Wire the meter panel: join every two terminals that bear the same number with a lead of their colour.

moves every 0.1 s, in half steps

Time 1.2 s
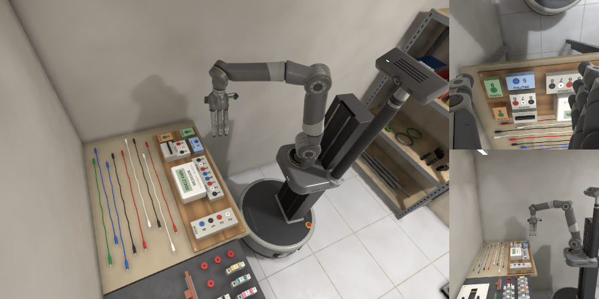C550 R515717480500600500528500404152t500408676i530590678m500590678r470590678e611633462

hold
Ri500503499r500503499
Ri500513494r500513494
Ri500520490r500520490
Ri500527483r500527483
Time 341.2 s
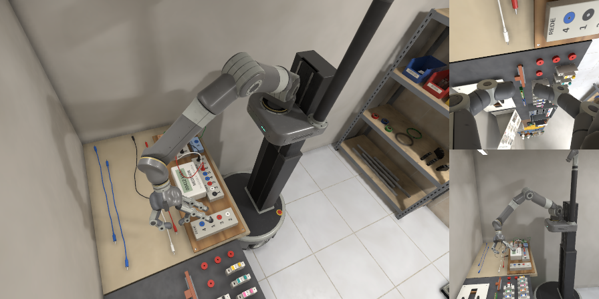C550 R483726342527588460594484530025t500475658i530625657m500523660r470625657e528599405

R497502493498502500500
hold
hold
hold
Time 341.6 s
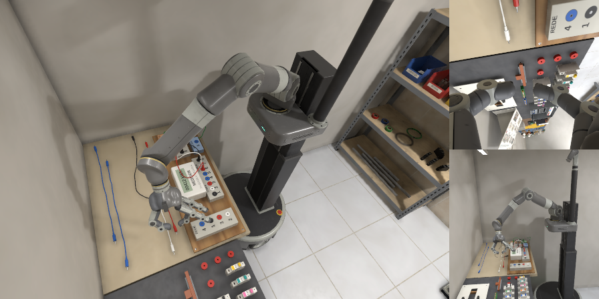C550 R482727342527587459594484529025t500475658i530625657m500523660r470625657e527600405

B506500500
B519500500
B535500500
B545500500
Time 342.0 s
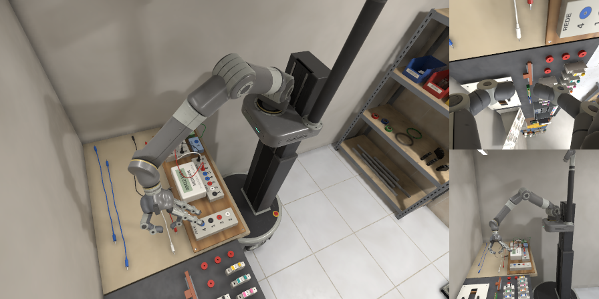C550 R475726338527587459594484529025t500475658i530625657m500523660r470625657e520599401

B548500500
B544500500
B533500500
B517500500
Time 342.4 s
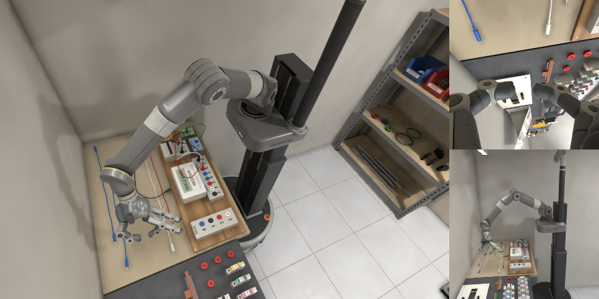C550 R457727330527587460594484529025t500475658i530625657m500523660r470625657e503600393

hold
R506496503
hold
hold
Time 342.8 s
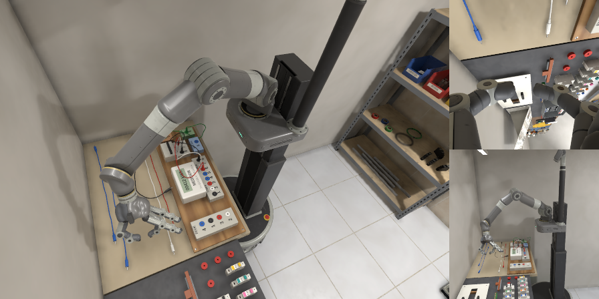C550 R457727330527587459594484529025t500475658i530625657m500523660r470625657e502600393

hold
hold
R498498500
R483502493
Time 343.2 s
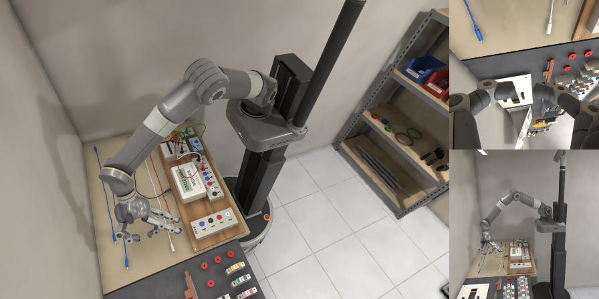C550 R456727329527587459594484529025t500475658i530625657m500523660r470625657e502600393

R466506485
R451514476
R439528473
R439550475
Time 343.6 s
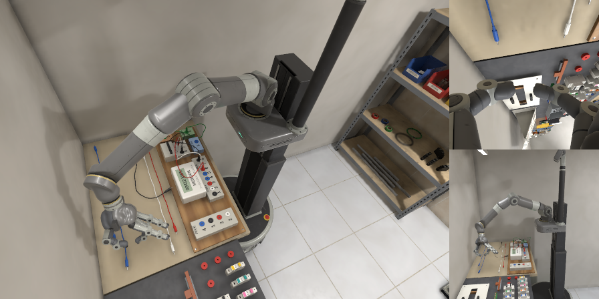C550 R444732324528587460594484529025t500475658i530625657m500523660r470625657e496610391

R445568476
R458580482
R474586486
R485582492
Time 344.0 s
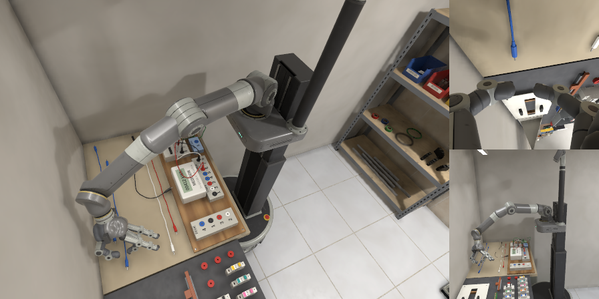C550 R437750321528587460594483529025t500475658i530624657m500523660r470625657e488632389

R490570497
R496552499
R498536500
R500518500
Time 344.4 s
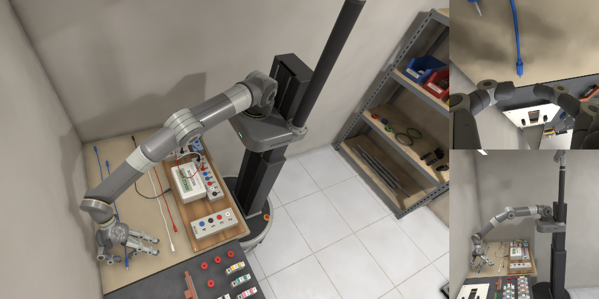C550 R436760320528587460594484529025t500475658i530625657m500523660r470625657e486643390

R500506500
hold
hold
R500514502500504502500
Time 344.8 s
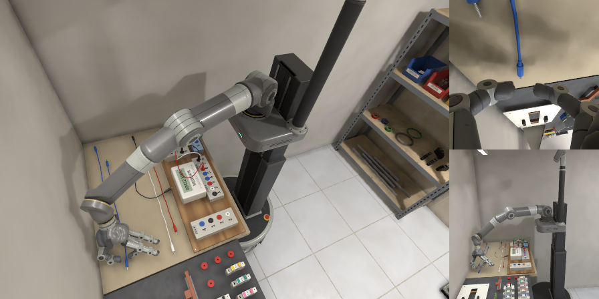C550 R435761320527587459595484529025t500475658i530625657m500523660r470625657e486643390

R500528502500506502500
R500534502
R498530500
R500524502
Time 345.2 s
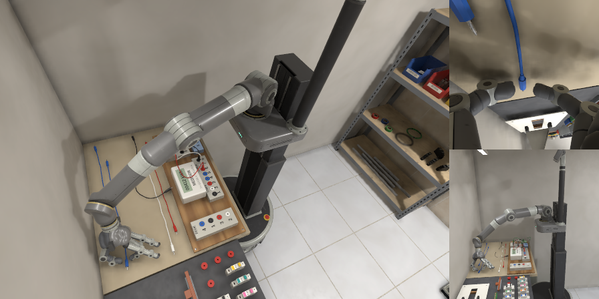C550 R435767320526587459595485526025t500475658i530625657m500523660r470625657e486648390

R500516500
R500508500
hold
hold
Rt500505500m500495500
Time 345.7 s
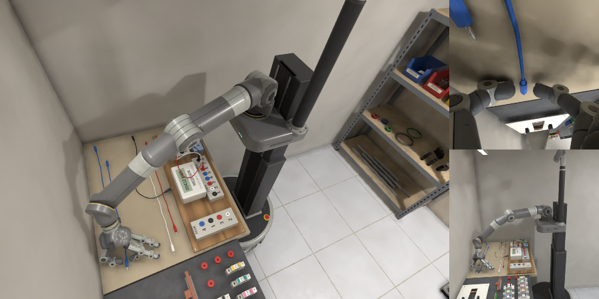C550 R435769320525587459595485526024t500476657i530625657m500523660r470625657e486650390

hold
Rm500495500
Rt500503501m500495500
Rm500495500
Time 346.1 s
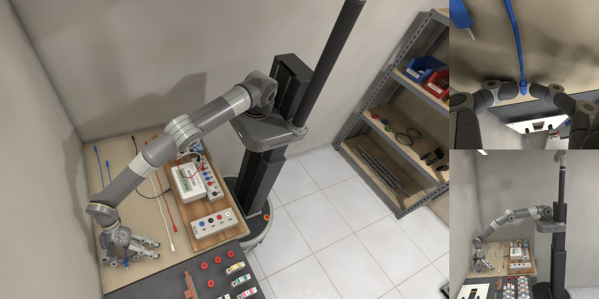C550 R435769321525587459595485526014t500480657i530625657m500517660r470625657e486650390

Rt500503500m500495500
Rt500504500m500495500
Rt500504500m500495500
Rt500504500m500495500
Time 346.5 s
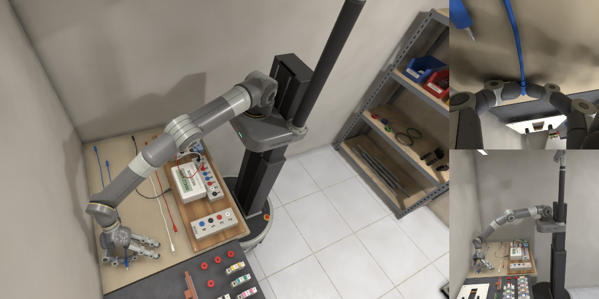C550 R435769321525587459595485526005t500484658i530625657m500512661r470625657e486650390

Rt500500499m500497498
Rt500503497i500495504m500492495r500497503
Rt500506496i500493506m500488492r500493506
Rt500505497i500492506m500491494r500492507
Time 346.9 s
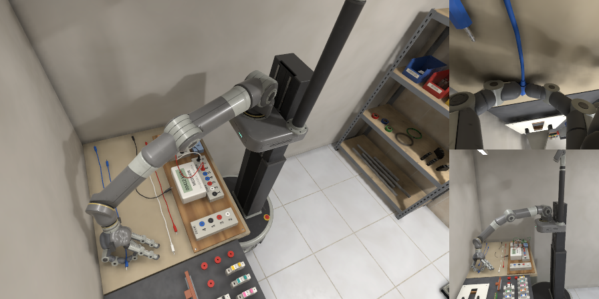C550 R435769321525587459595485526004t500483658i530619661m500511660r470620661e486650390

Rt500503499i500492506m500495497r500492506
Ri500492506r500492506
Ri500492505r500492506
Ri500492505r500492505
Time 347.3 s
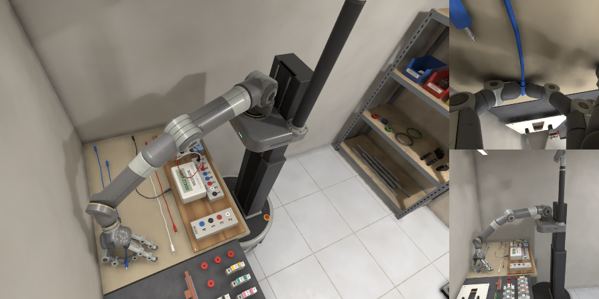C550 R435769321525587459595485526005t500483658i530611667m500511660r470612667e486650390

Ri500492505r500494504
R500498500t500503498i500492505m500494496
R500494500t500504498i500492505m500492496r500496502
R500490500t500505497i500492505m500491495r500497502
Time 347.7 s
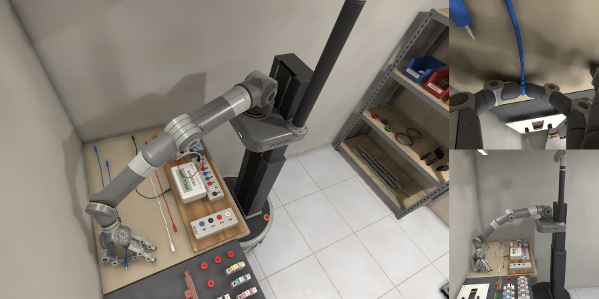C550 R435768321526587459595485526004t500483658i530603672m500511660r470604672e486649390

R500486500t500506496i500492504m500490494r500497502
R500480498t500505497m500492495r500497501
R500476498t500503498i500496502m500495497r500499500
R500482500i500497501r500499500
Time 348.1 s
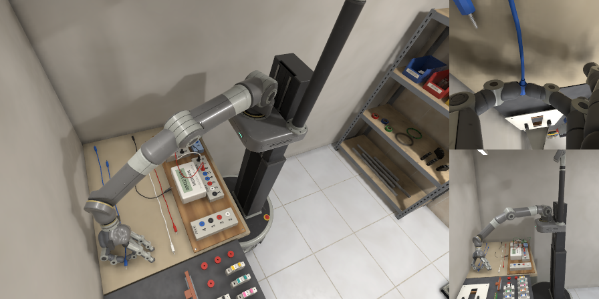C550 R436764320525587459595485526004t500483658i530596676m500511660r470602673e486645390

Rr500496502
hold
hold
R499476504t500505497i500502499m500492495r500499500
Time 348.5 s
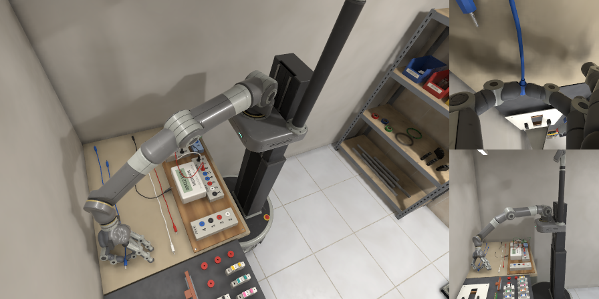C550 R436764321526587459595485526004t500483658i530594676m500511660r470598675e486645390

R501452508t500507496m500489493r500499500
R502432516499500506500t500508495i500501500m500487492r500499500
R504424527500500512500t500507496m500488493r500498501
R505426535501500522500t500509495m500486492
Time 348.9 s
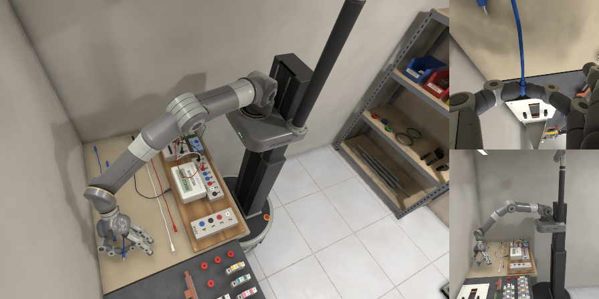C550 R435750324521588458596490526004t500483658i530596676m500511660r470596676e489627390

R508436544501498531500t500511494i500499500m500483490
R508440554503498537500t500510494i500498501m500485491r500498500
R509438564506500543500t500512493i500499500m500482489r500499500
R509442574511500546500t500514492m500479487
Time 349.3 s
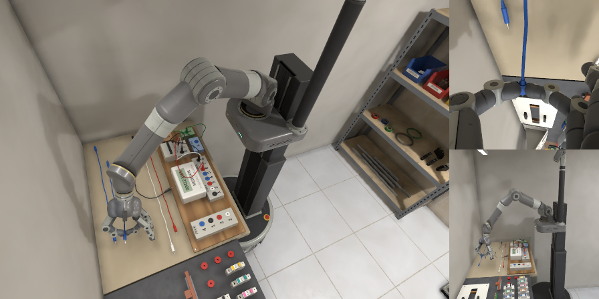C550 R437735338491591460594521527004t500484658i530594676m500511660r470594676e500600394

R510450578514500543500t500515491m500477485
R509460574515502537500t500517489m500474482
R505472563514504528500t500517488m500474481
R504482551515502522500t500519488m500472481
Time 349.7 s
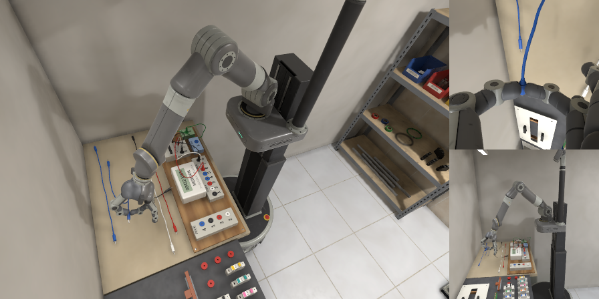C550 R438726353467589469586542529004t500484658i530594676m500511660r470594676e506583405

R505484547513502520500t500518488m500473481
R506482552513502522500t500515490i500498501m500477485r500498501
R505472572520502529500t500512493i500497502m500482489r500497501e512472530
R510468584526504532500t500511493i500498501m500484490r500498501
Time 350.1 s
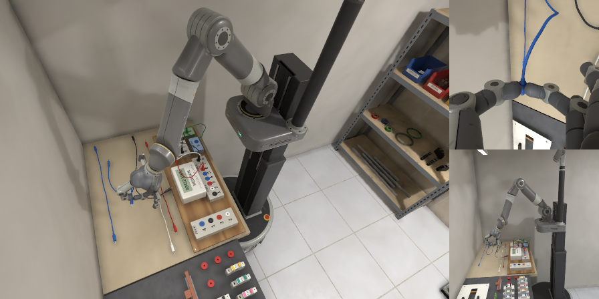C550 R439721368449584481577554535004t500484659i530592677m500511661r470592677e503577417

R511470589530506531500t500513492i500501500m500481488r500501500
R506476594534508527500t500514491m500479486
R504480598537508524500t500516490m500476484
R505480598537508520500t500518488m500474481e539496469
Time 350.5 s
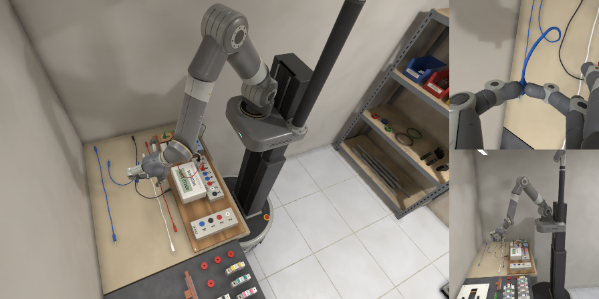C550 R440715389433574504567558546004t500484659i530594677m500511661r470594677e512573414

R507480598538510516500t500519487m500472480e531502470
R508482598538512514500e518506474
R503488600541512510500e508512477
R503490600542512506500
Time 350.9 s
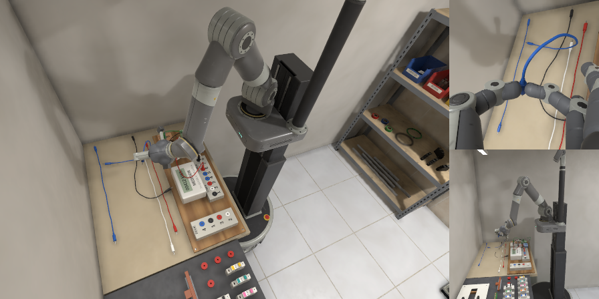C550 R442711411428563529566549557004t500484659i530594677m500511661r470594677e516573410

R505490600540512502500
R505492600541514498500
R503498602539516494500
R501502601540516492500
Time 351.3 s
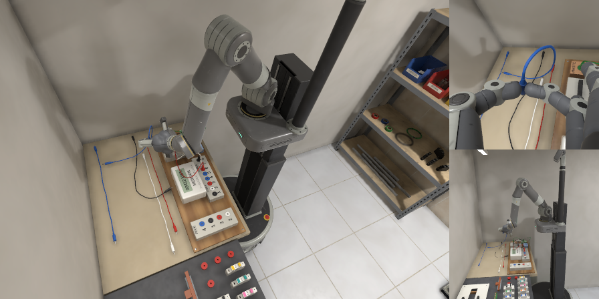C550 R443709431432554549571532563004t500484659i530594677m500511661r470594677e514576407

R501506599538516488500
R502512595535518483500
R502522581529516484500e453542489
R501528563522512487500e453546489
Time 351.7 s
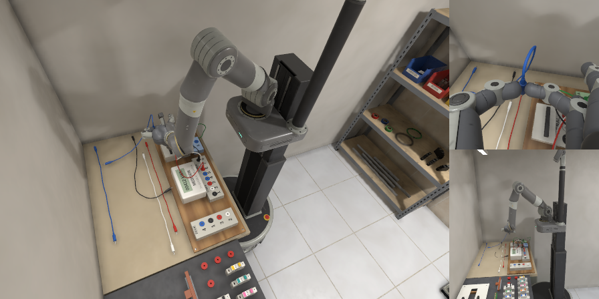C550 R444712454446545571581505559004t500484659i530594677m500511661r470594677e506584404

R500532538511508494500t500518487
R503530521t500515490i500498500m500477485r500498500
R503516509500500500500t500512493i500496501m500482489r500495502
Rt500509494i500497501m500486491r500497501
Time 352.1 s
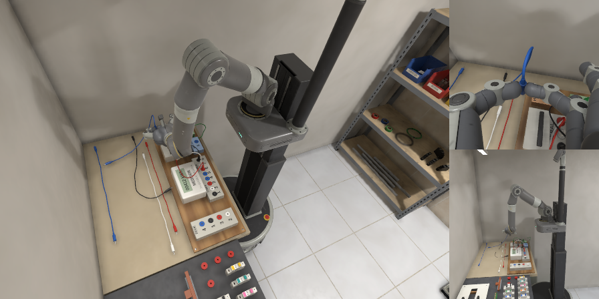C550 R444717458448543574582502557004t500484659i530591677m500511661r470591678e500591401

Ri500501500r500501500
hold
B498500500
Ri500502499r500502499 B490500500
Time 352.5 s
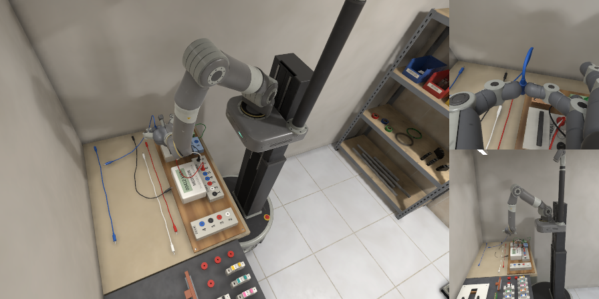C550 R444717458448543574582502557004t500484659i530593677m500511661r470592677e501591402

R500500500 B476500500
B462500501
B452500501
B446500501
